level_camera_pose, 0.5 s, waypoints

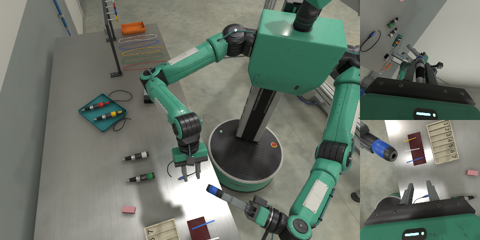R 38 750 322, 9 91 -39, -97 0 -22, 34. L 140 704 234, -88 -1 47, -19 -91 -37, 25. Camera 936, 0 80 60, 100 0 0
R509688330509591461403500478034 L535676308412499547481409463025

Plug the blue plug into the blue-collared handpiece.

R509695336494592461401500514034 L535676308412499547481409463000
